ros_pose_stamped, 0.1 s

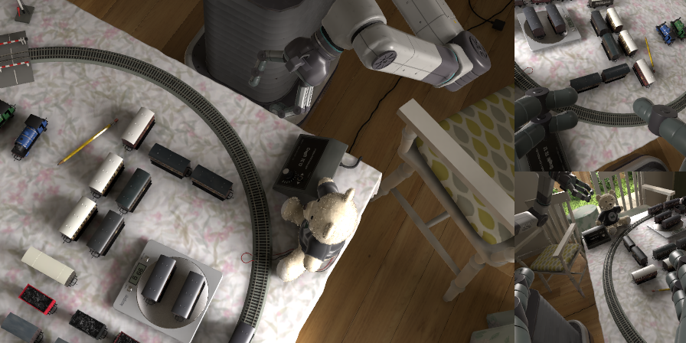R 535 -231 356, 12 94 -32, 95 -20 -23, 126, tips 0 -75 146, 12 74 147, -12 74 147. L 584 267 292, 58 -38 -72, -40 -90 16, 49, tips 0 39 139, 12 -27 131, -12 -27 131. Camera 1125 483 1336, -35 -14 -92, -50 86 6
right_pose: {position: {x: 0.5349, y: -0.2306, z: 0.3558}, orientation: {x: -0.669, y: -0.459, z: -0.389, w: 0.437}}
right_gripper: {position: 0.1261}
right_thumb: {thumb_x: 0.0000, thumb_y: -0.0749, thumb_z: 0.1456}
right_index: {index_x: 0.0115, index_y: 0.0736, index_z: 0.1467}
right_middle: {middle_x: -0.0115, middle_y: 0.0736, middle_z: 0.1467}
left_pose: {position: {x: 0.5844, y: 0.2666, z: 0.2916}, orientation: {x: 0.912, y: -0.162, z: 0.345, w: 0.149}}
left_gripper: {position: 0.0494}
left_thumb: {thumb_x: 0.0000, thumb_y: 0.0395, thumb_z: 0.1390}
left_index: {index_x: 0.0115, index_y: -0.0270, index_z: 0.1309}
left_middle: {middle_x: -0.0115, middle_y: -0.0270, middle_z: 0.1309}

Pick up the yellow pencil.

right_pose: {position: {x: 0.5322, y: -0.2443, z: 0.3558}, orientation: {x: -0.669, y: -0.460, z: -0.388, w: 0.436}}
left_pose: {position: {x: 0.6006, y: 0.2231, z: 0.2739}, orientation: {x: 0.928, y: -0.161, z: 0.313, w: 0.119}}
left_gripper: {position: 0.0342}
left_thumb: {thumb_x: 0.0000, thumb_y: 0.0289, thumb_z: 0.1298}
left_index: {index_x: 0.0115, index_y: -0.0216, index_z: 0.1307}
left_middle: {middle_x: -0.0115, middle_y: -0.0216, middle_z: 0.1307}
